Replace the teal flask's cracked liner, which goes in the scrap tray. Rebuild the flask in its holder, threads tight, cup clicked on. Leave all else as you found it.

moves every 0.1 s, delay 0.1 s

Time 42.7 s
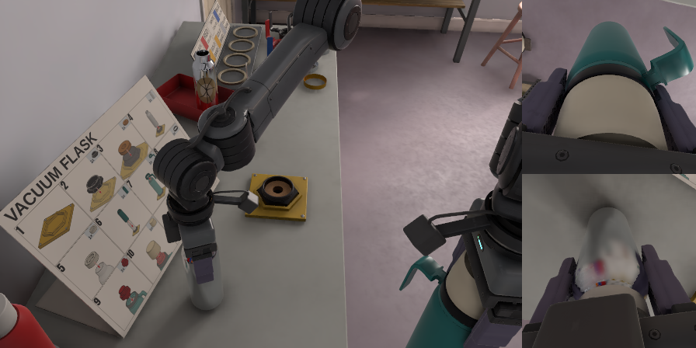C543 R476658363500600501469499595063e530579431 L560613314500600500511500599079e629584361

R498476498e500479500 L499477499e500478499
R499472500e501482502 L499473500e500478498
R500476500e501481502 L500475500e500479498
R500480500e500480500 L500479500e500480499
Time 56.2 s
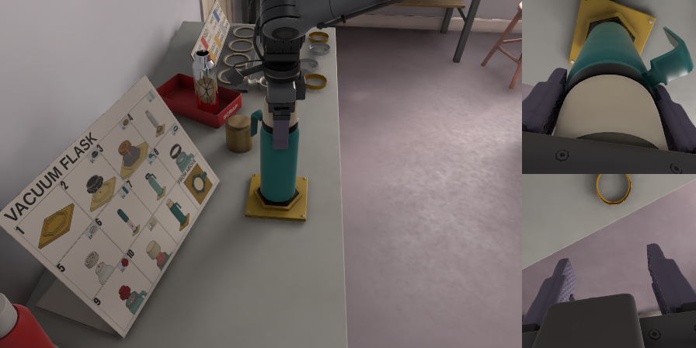C543 R551626546499600500540501592073e642572551 L511639428500600500502500600079e576542405

hold
L500500500500500500515
hold
hold
hold
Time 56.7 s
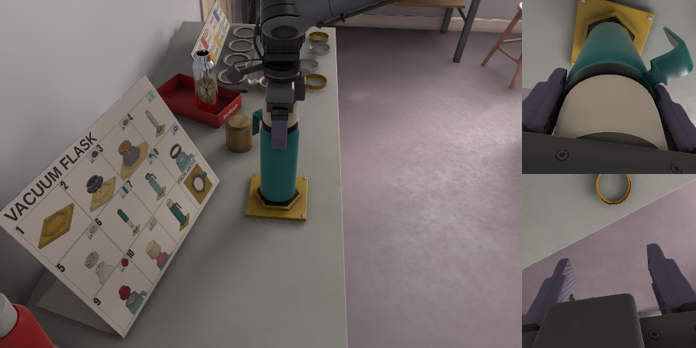C543 R551626546499600500540501592073e642572551 L511639428500600500506500600083e576542405

L500499500
L500490500
L500482500500497500500
L499481499500484500500
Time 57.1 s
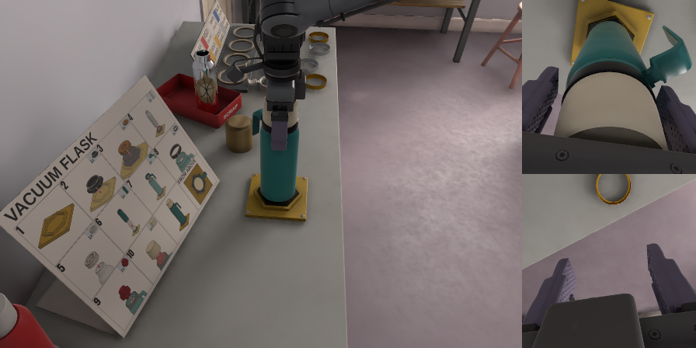C543 R551626546500600500540500592073e642572551 L511637429500600500506500600094e576542404

L500485500500470500500
L500492501500459500500
L500498500500452500500
L500500500500449500500
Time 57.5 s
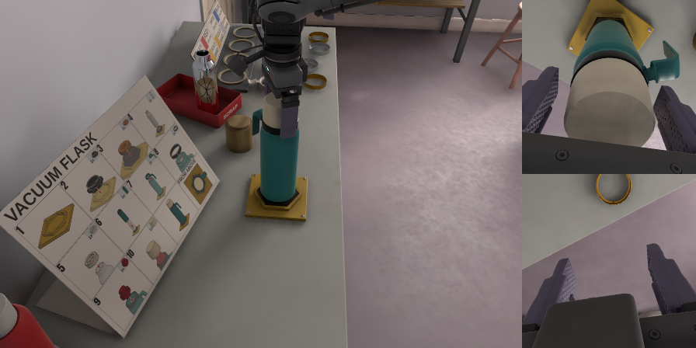C543 R551626546500600500540501592073e642572551 L511630428500600500465500594094e578543402

L500500501500449500500e508511507
L500500501500449500500
L501500500500449500500
L500500500500449500500
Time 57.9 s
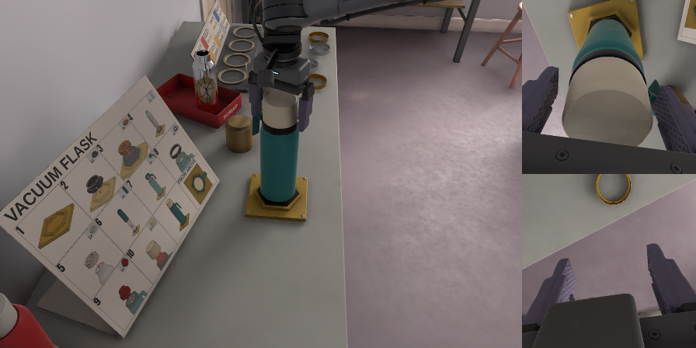C543 R551626546500600500540500592073e642572551 L511630428500600500409500541094e581547405

L499500500500449500500
L500500500500449500500
L500500500500449500500
L500501500500448500500e513514513
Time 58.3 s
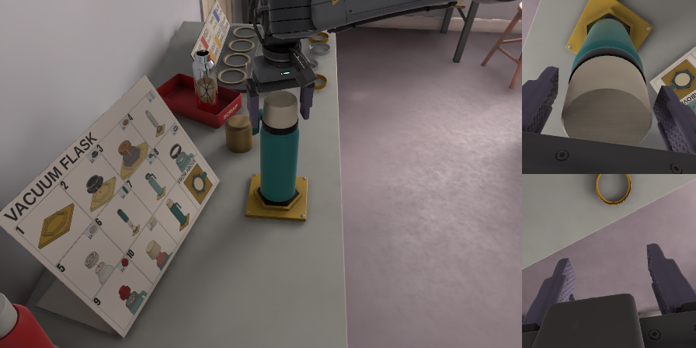C543 R551626546499600500540501592073e642572551 L511630428500600500407500464094e584551408

L500500501500448500500
L501500500500449500500
L500500499499450500500
L500501500500450500500
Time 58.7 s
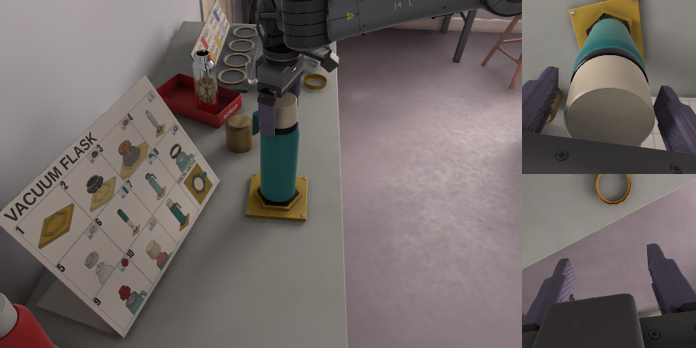C543 R551626546500600500540500592073e642571551 L511630428500600500461500408094e590557414

L500500501500449500500
L500500500500449500500
L499500500499449501500
L500500500499449501500
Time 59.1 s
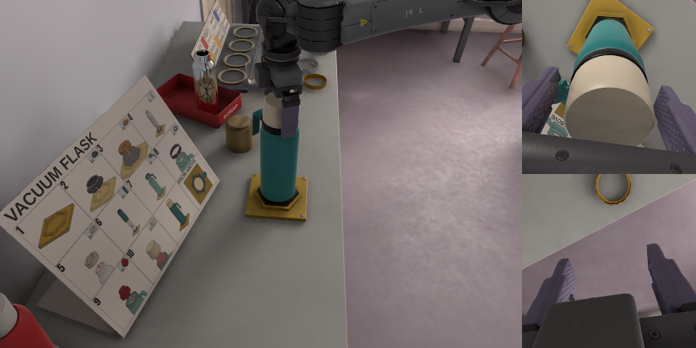C543 R551626546500600500540500592073e642571551 L511630428500600501538500408094e596562420

L500500500500450500500
L500500500500450500500
L500500500500449500500
L500500500499449501500
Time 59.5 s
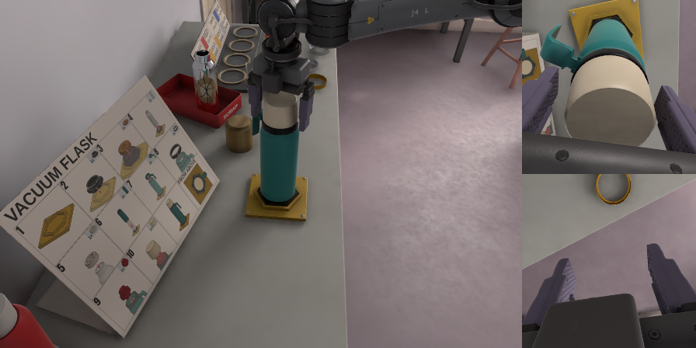C543 R551626546499600500540501592073e642571551 L511630428500600500593500462094e600565424

L499500500499449500500
L500500500500449500500
L499499500500449501500
L500500500500449500500
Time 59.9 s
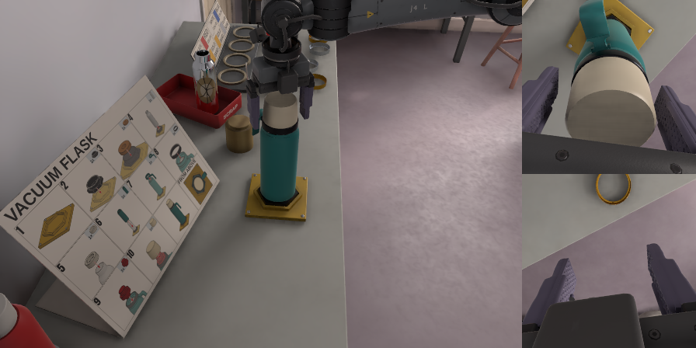C543 R551626546499600500540501592073e642571551 L511630428500600500592500540094e601565427

L500500500500450500500e498499503
L499500500499451500500
L501502499499455500500
L500508501500469500500
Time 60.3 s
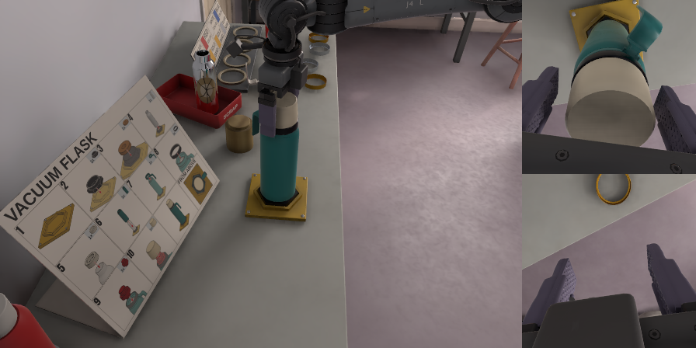C543 R551626546500600500540501592073e642571551 L511630428500600500537500593094e600565429

L500516500500484500500
L500519500500493500500
L500517500500498500475
L500510500
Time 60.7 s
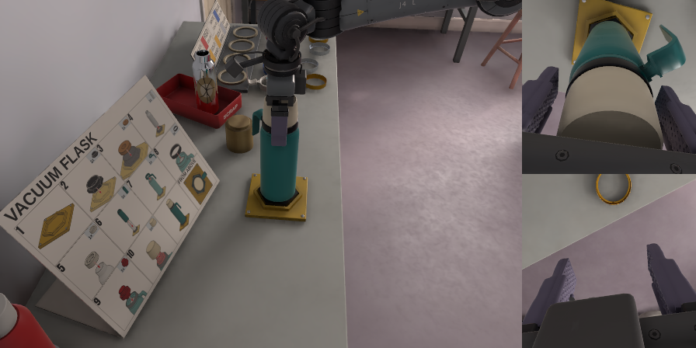C543 R551626546499600500540501592073e642571551 L511636428500600500505500600094e598563433

L500503500
hold
hold
hold
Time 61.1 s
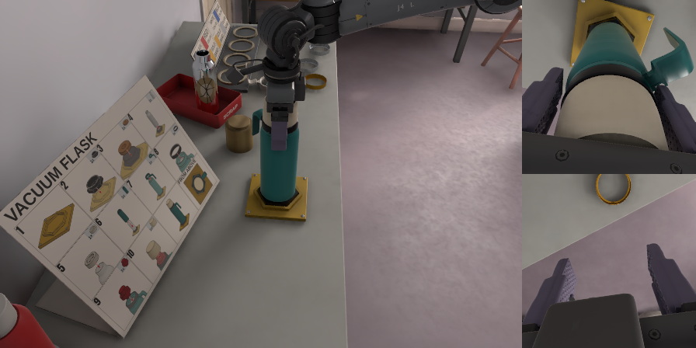C543 R551626546499600500540500592073e642571551 L511639428500600500505500600080e597563433

hold
hold
L500500500500512500500
L500500500500524500500
L500500500500536500500
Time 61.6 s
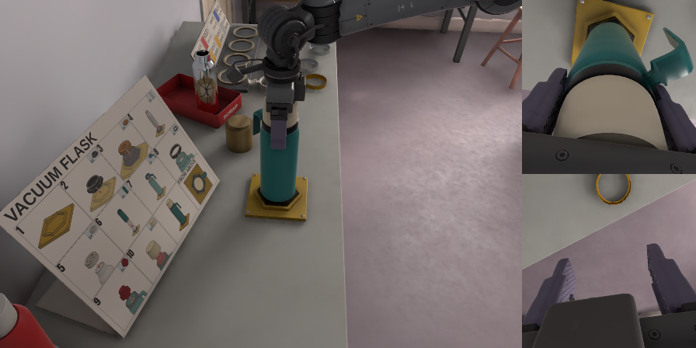C543 R551626546499600500540501592073e642571551 L511639428500600500513500599079e598563433

L500500500500547500500
L500500499500551500500
L500500499499552500500
L500500499499552500500
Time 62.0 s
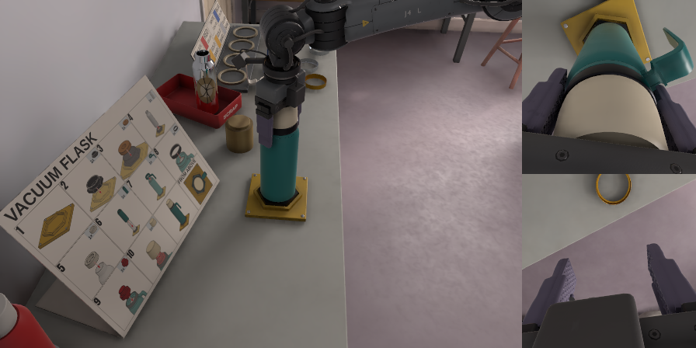C543 R551626546500600500540501592073e642571551 L511639429500600501571500570079e599564429

L499500499500552500500
L499500499500552500500e496498486
L499500499500552500500
L499500499500552501500
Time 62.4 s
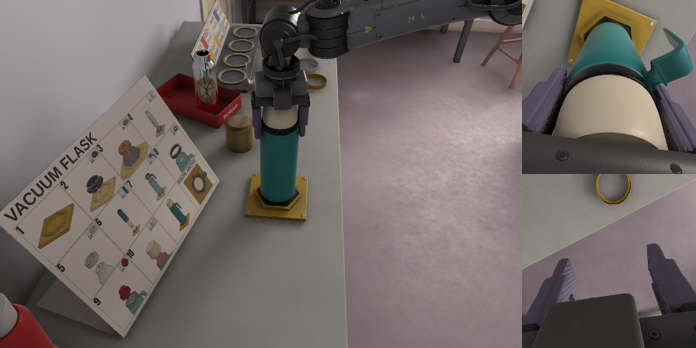C543 R551626546500600500540501592073e642572551 L511639429500600500600500497079e599564424

L499500499500552501500
L499500499500552500500
L499500500500552500500e486489485
L499500500500552501500
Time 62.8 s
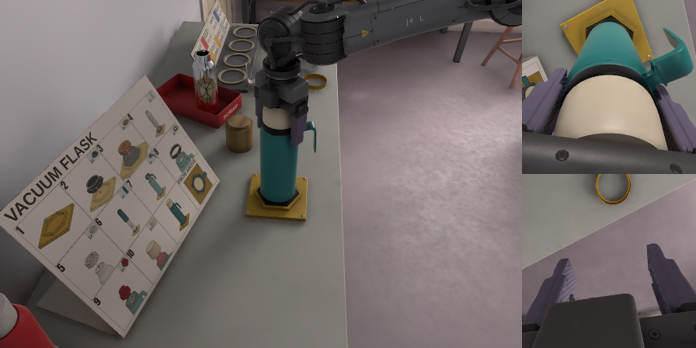C543 R552626546500600500540501592073e642572551 L511639428500600500567500426079e595562419

L498500500500552500500
L498500500500551500500
L499500500500552500500
L499500500500552501500
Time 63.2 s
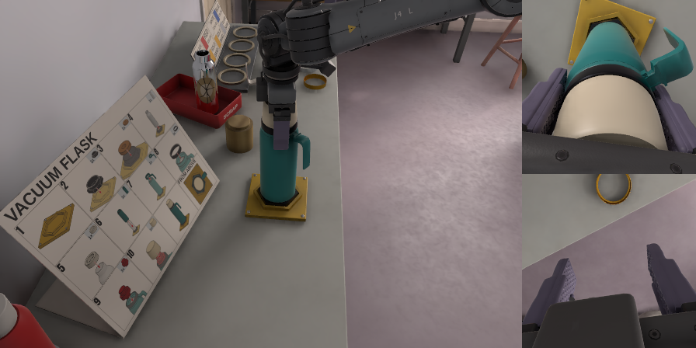C543 R551626546499600500540501592073e642571551 L511639428500600500493500400079e589556412

L499500500500552500500
L499500500500552500500
L499500500500552500500
L500500500500552501500
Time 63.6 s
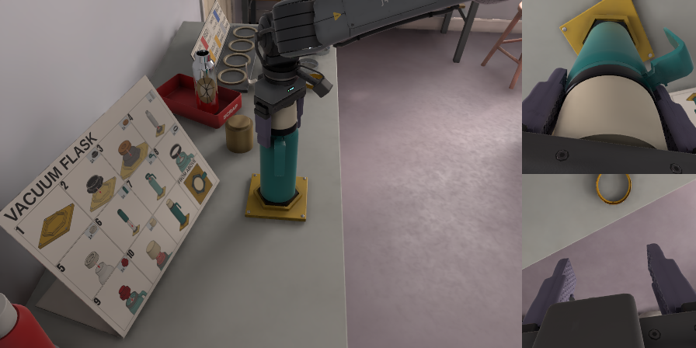C543 R551626546499600500540501592073e642572551 L511639428500600500423501437079e583550408

L500500500500552501500
L499500501499552500500
L499500500499552500500
L500500500500552500500
